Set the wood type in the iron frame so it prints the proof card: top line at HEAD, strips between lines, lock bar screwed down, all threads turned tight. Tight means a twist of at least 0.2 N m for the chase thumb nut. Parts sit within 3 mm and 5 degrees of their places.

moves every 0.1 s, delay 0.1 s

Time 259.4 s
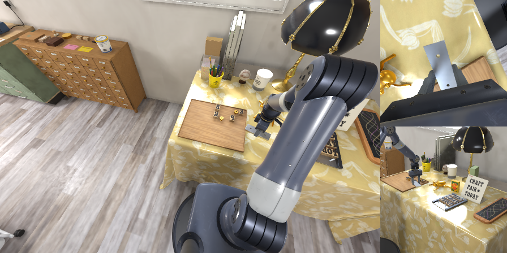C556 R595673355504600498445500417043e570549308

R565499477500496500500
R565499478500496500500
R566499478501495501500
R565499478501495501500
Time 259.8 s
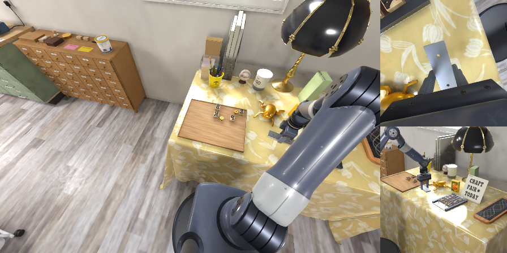C556 R628673344502600498452500413043e590554301

R565498477500496500500
R563498478500496500500
R560499479501496500500
R553499481501496500500
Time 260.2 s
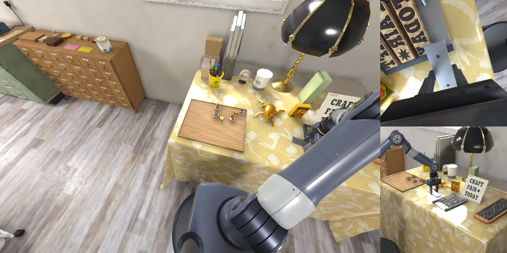C556 R656673334500600499458499409043e604564295

R545499484500496500500
R533499488
R522499492500499499500
R512501496
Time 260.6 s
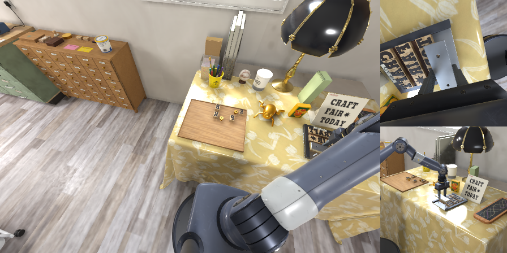C556 R674673328500600500462500408043e612572292

R505504498
R501504500
R500503500
hold
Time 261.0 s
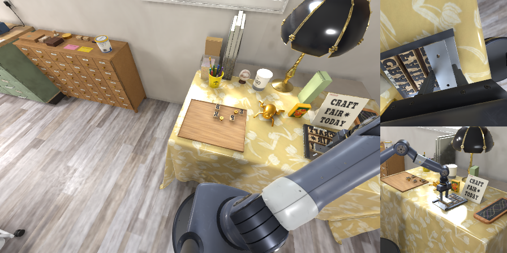C556 R677675328500600500462500407043e613574292

R499499499
hold
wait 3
R498499500
hold
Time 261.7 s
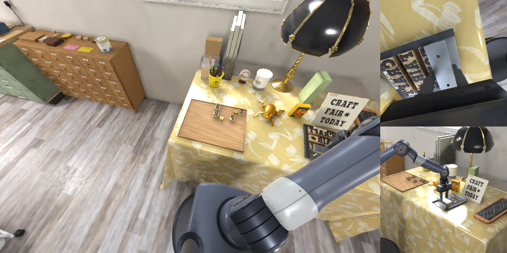C556 R677676328500600500462500408043e613574292

R498498500
hold
hold
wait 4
R498500496500499500500
